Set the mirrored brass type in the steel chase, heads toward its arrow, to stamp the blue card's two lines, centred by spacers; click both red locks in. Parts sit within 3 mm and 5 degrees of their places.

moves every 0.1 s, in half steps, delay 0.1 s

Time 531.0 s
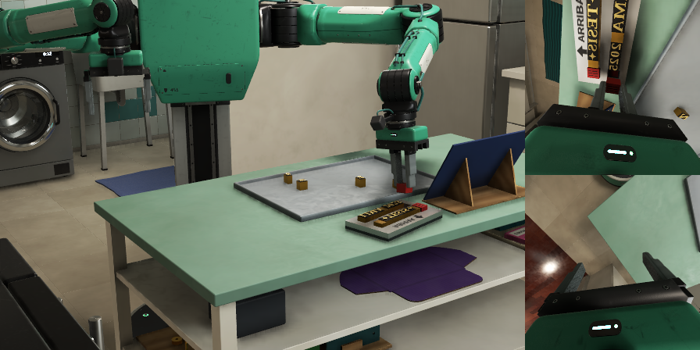C517 R421595673499600500599500513110e338553712 L576638662508599489434513574025e599559755

L500516497
L498504501
L498498504500500500500
hold
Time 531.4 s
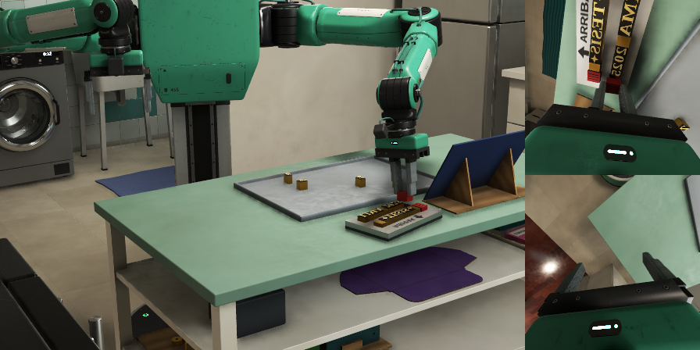C517 R421595673499600500599500513110e338553712 L576641661509599489430514570025e598561754

hold
hold
L496502498
L492506496
L493508497
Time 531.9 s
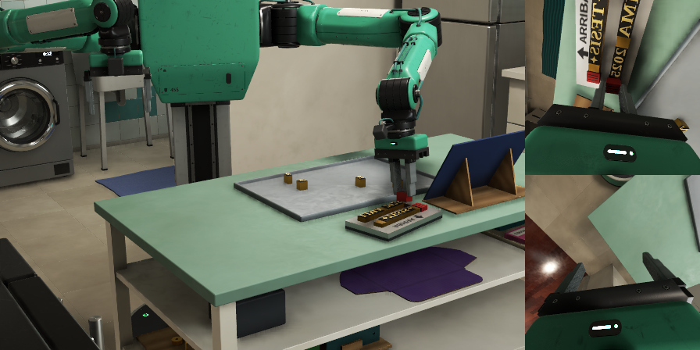C517 R421595673500600500599500513110e338553712 L576642661509599489430514570025e598561753

L498508501
hold
L500500503
L499498506
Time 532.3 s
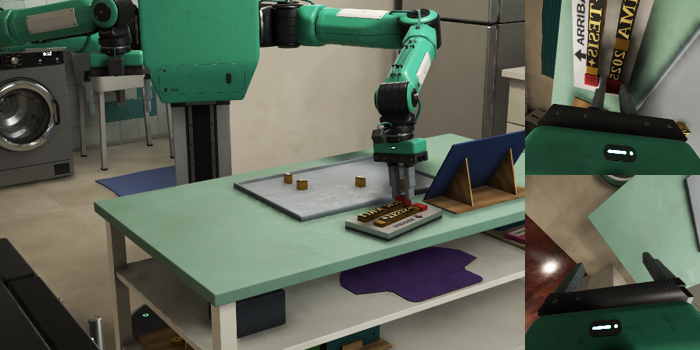C517 R421595673499600500599500513110e338553712 L575644661509599489430514570025e597562752

L500498507503500500500
L501500504512500499500
L498504501520500501500
L499506498524500500500
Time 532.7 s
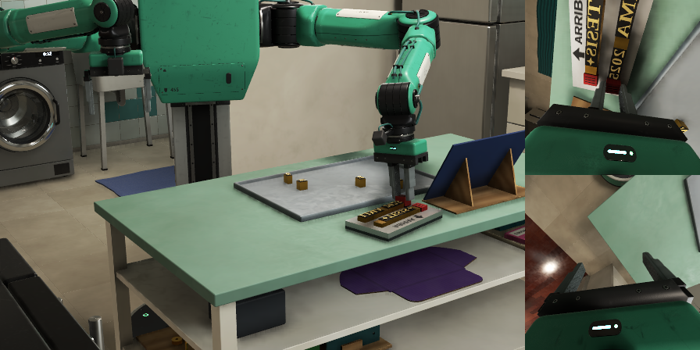C517 R421595673499600500599500513110e338553712 L575644661509599495430510571025e597563751

L498506497524500500500
L497504500514500500500
hold
hold
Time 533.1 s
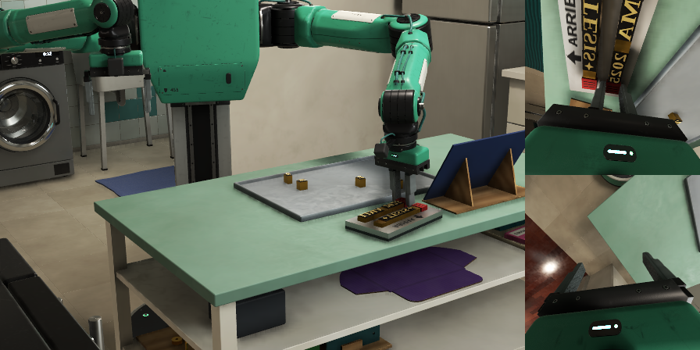C517 R421595673500600500599500513110e338553712 L575646660508599509430500571025e590564744

hold
L498506501
L498516501
L498518501
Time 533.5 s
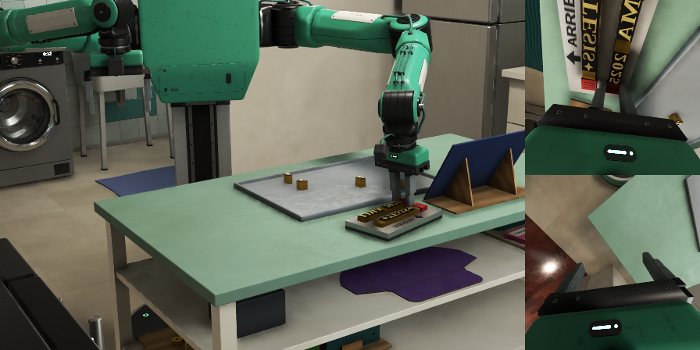C517 R421595673500600500599500513110e338553712 L575646660509599508430500571025e590565744

L498524501500500500500
L498526501
L498522501
L498512501
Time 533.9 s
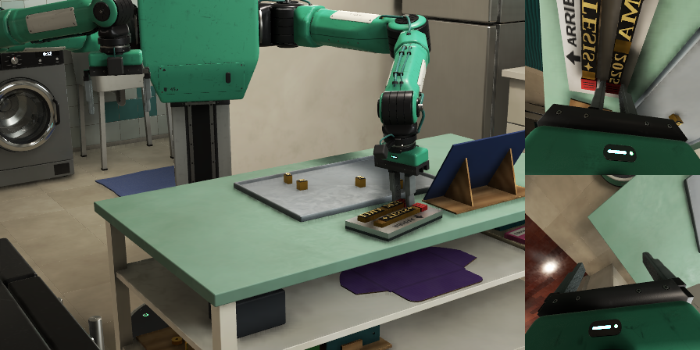C517 R420595673500600500599500513110e338553712 L575647661509599508430501571025e589565743

L498502501
L498494501e497492495
L498488501
hold
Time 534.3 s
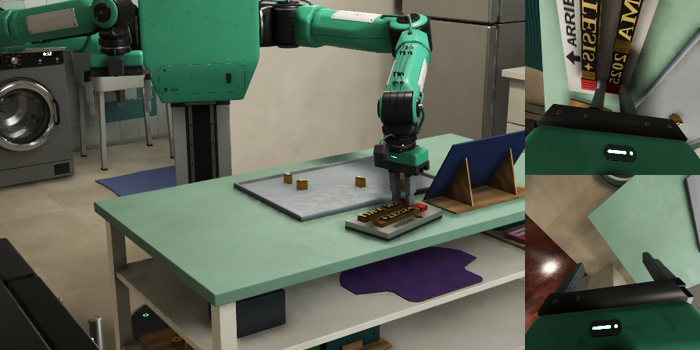C517 R421595673499600500599500513110e338553712 L575647661509599509430500571025e590564743

hold
hold
hold
L497488500500500500510
L497488500500500500509
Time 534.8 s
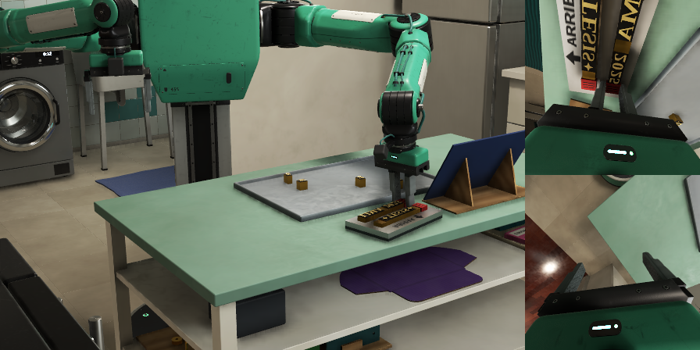C517 R421595673499600500599501513110e338553712 L575646661509599508430500571027e590564743

hold
hold
hold
hold
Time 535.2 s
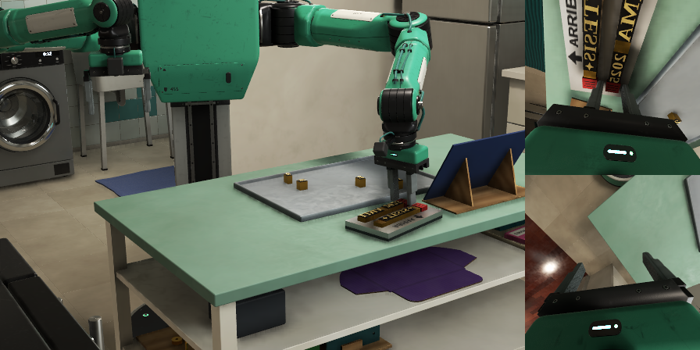C517 R420595673500600500599500513110e338553712 L575645660509599509430500571034e590563743

L500494503
L500472503
L497446502498500501500
L488424494496500505500
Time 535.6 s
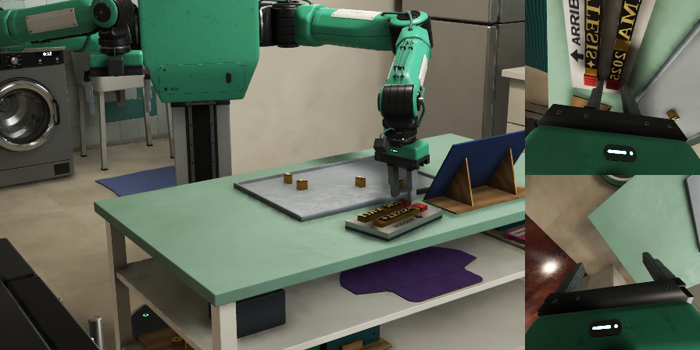C517 R421595673500600500599500513110e338553712 L575641660509599508430500571034e590563744

L483412485495500506500
L476418480493500507500e492470496
L475430478491500508500e491472494
L477446482493500507500
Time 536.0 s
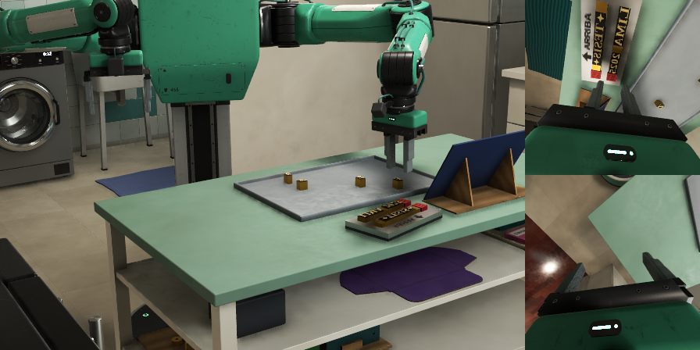C517 R421595673499600500599500513110e338553712 L571624656504600504430500571034e591556745

L484462487495500506500
L489482495
hold
L498498501
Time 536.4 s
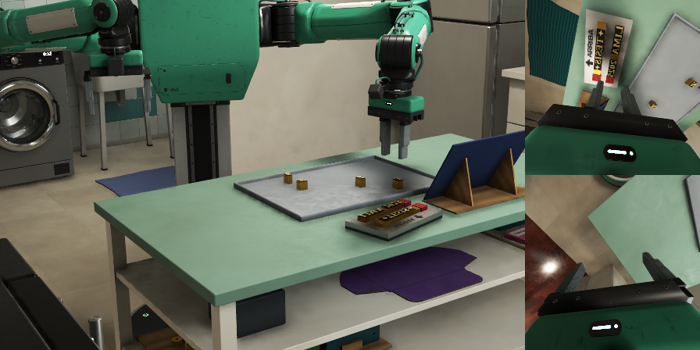C517 R421595673500600500599500513110e338553712 L568618654500600500430500571034e590553744

hold
hold
hold
hold
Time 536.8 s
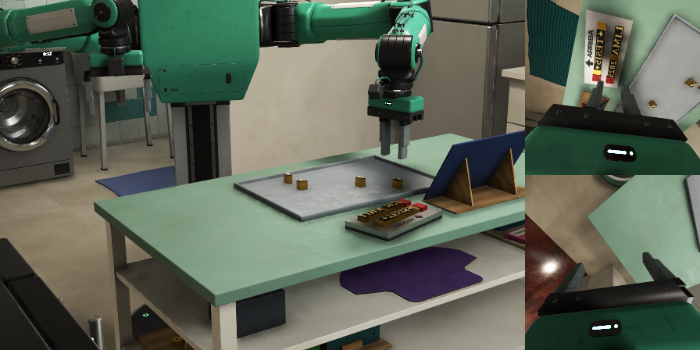C517 R421595673500600500599500513110e338553712 L568618653500600500430500571034e590553744

hold
hold
hold
hold
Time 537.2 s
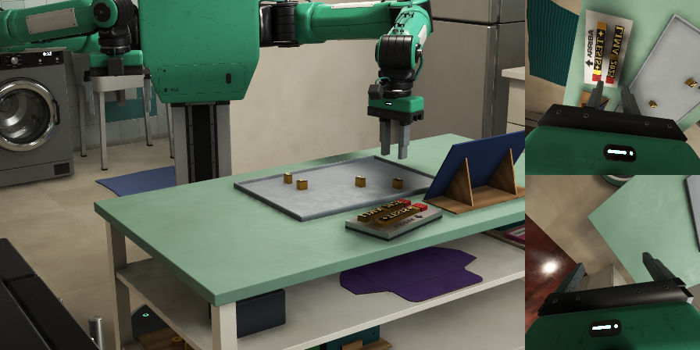C517 R421595673500600500599500513110e338553712 L568618653500600500430500571034e590553744

done
